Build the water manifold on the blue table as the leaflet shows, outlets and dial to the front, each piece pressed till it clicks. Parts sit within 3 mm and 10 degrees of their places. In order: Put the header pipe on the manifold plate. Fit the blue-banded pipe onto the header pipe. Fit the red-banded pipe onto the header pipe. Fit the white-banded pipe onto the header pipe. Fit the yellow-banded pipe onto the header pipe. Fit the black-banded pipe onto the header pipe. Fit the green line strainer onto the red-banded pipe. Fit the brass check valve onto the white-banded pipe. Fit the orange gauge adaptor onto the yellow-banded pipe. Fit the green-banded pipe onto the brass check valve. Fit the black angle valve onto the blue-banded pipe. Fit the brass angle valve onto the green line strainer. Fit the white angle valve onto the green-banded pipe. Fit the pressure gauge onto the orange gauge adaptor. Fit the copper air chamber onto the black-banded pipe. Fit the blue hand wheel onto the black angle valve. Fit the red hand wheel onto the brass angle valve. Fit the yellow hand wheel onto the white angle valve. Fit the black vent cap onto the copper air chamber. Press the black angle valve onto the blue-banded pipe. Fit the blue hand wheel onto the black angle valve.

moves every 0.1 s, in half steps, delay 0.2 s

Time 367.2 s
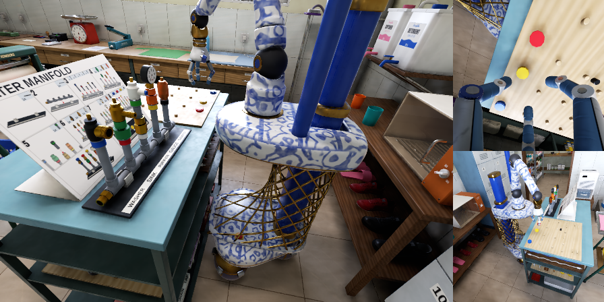C535 R475575503499600500402499522064t500460646i535520647m465520646e522458461

R533544595
R534542593
R530536581
R526532569503498499500
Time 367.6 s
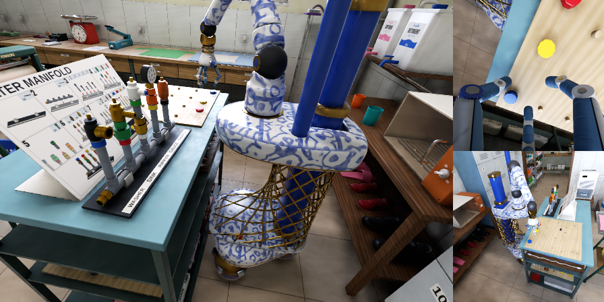C535 R483585523499600499402500521064t500460646i535520647m465520646e521466476

R519526554
R512518538
R507508522
hold
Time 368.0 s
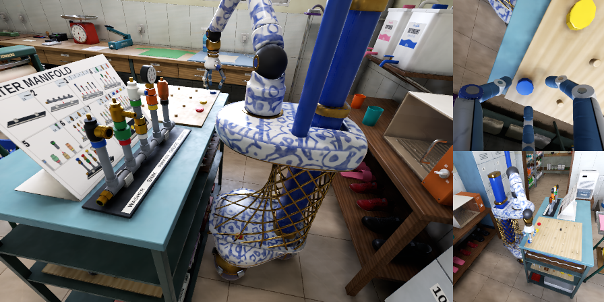C535 R488591537500600500402500520064t500460646i535520647m465520646e522474487

hold
hold
hold
hold
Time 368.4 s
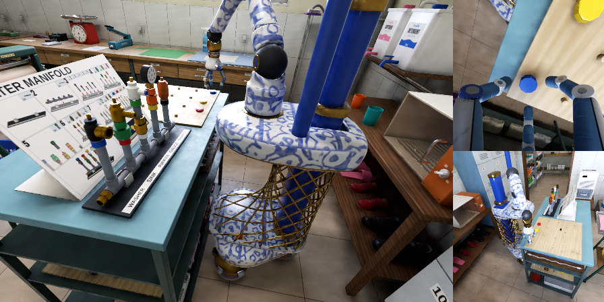C535 R489592539500600500402500520064t500460646i535520647m465520646e522475488

R500510500t500503500i498499500m502499500
R500522500t500505500i496498500m504498500
R498526499i496498500
R498524499t500505500i496498500m504498500
R500516500t500505500i496498500m504498500
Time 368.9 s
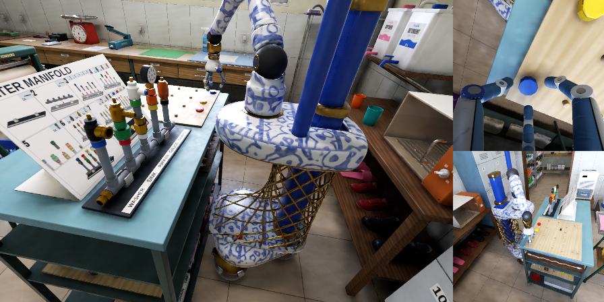C535 R489595539500600500402500520059t500463647i533519647m467519646e522476489

R502510501t500505500i496498500m504498500
Rt500505500i496498500m504498500
Rt500505500i496498500m504498500
R500500500t500505500i496498500
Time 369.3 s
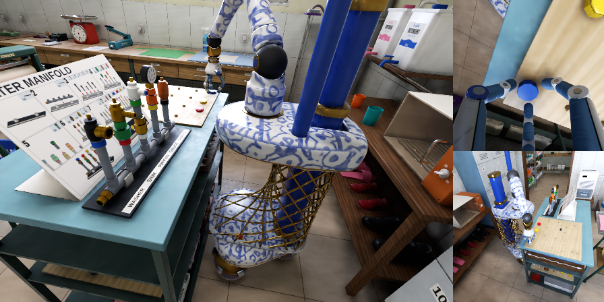C535 R489598539500600500402500520048t500469646i528517647m472516646e521478491

Rt500505500i496497500m503498500
Rt500505500i496497500m503498500
Rt500505500i496497500m503498500
Rt500502500i499499500m504498500
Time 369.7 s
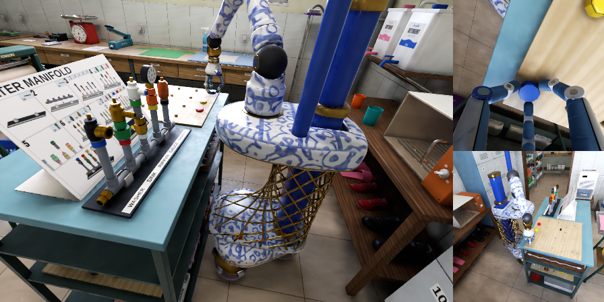C535 R489599539500600500402500520037t500476646i524514647m475514646e521478491

Rt500507497i490495496m509495497
Rt500515493i480489490m519489491
Rt500521489i473485484m526485485
R500496500
R499474497t500519490
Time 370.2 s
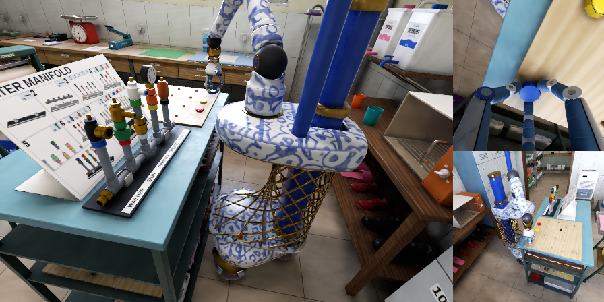C535 R489599539500600500402500520032t500479646i522512646m477513646e521478491

R497448490t500518491
R494434464
R489434436
R483440417
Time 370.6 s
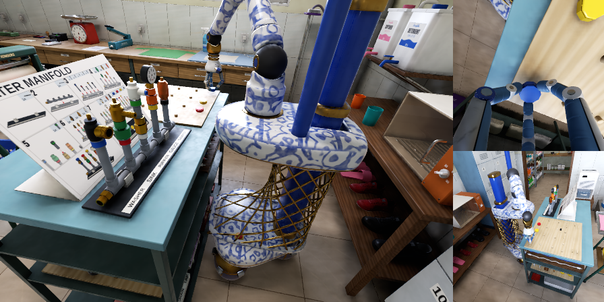C535 R488593538500600501402500520031t500480645i521512646m477513646e522475488

R482448408498498499500
R482452404
R482456404
R481458401m527488485
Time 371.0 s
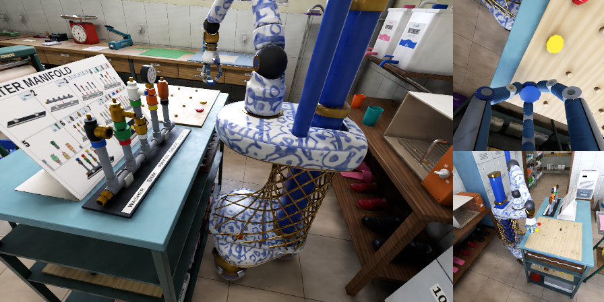C535 R485580522500600501402500520031t500480645i521512646m477512646e523464473

R480458403498498499500
R481458401
R483460402498498499500
R481460399t500515492i475490486m523488487
